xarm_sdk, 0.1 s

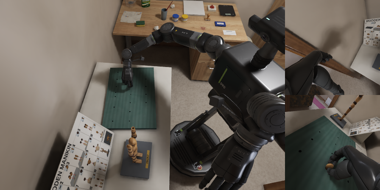R 429 -461 50, 1 3 -100, 41 91 4, 11, tips 15 34 125, 24 59 125, 7 59 125, -10 40 66, -21 39 59. L 434 262 527, 0 0 -100, -87 -50 0, 96, tips 15 12 123, 21 -106 124, 4 -106 125, -13 -107 122, -28 -104 102. Base. Camera 649 271 1050, -22 -51 -83, -91 41 -1
right.set_servo_cartesian([428.6, -461.3, 49.6, 178.0, -0.2, 155.9])
right.set_gripper_position(95)
right.move_thumb(15.0, 33.5, 124.8)
right.move_index(24.0, 59.4, 125.4)
right.move_middle(6.8, 59.1, 125.3)
right.move_ring(-9.8, 40.3, 65.9)
right.move_little(-21.2, 39.1, 59.2)
left.set_servo_cartesian([434.3, 262.3, 527.1, 180.0, 0.2, -60.0])
left.set_gripper_position(850)
left.move_thumb(15.1, 12.0, 123.1)
left.move_index(21.1, -105.6, 124.2)
left.move_middle(4.0, -106.2, 125.3)
left.move_ring(-12.5, -106.9, 121.5)
left.move_little(-28.1, -104.4, 102.2)
base.move(0.0, 0.0, 0.0)

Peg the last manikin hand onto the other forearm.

right.set_servo_cartesian([428.1, -460.7, 42.2, 178.1, 0.0, 155.9])
right.set_gripper_position(0)
right.move_thumb(15.0, 37.5, 122.8)
right.move_index(23.0, 57.4, 124.4)
right.move_middle(5.8, 56.1, 124.3)
right.move_ring(-9.8, 40.3, 63.9)
right.move_little(-20.8, 39.3, 58.8)
left.set_servo_cartesian([434.2, 262.3, 527.1, 179.9, 0.1, -60.0])
base.move(0.0, 0.1, 0.0)
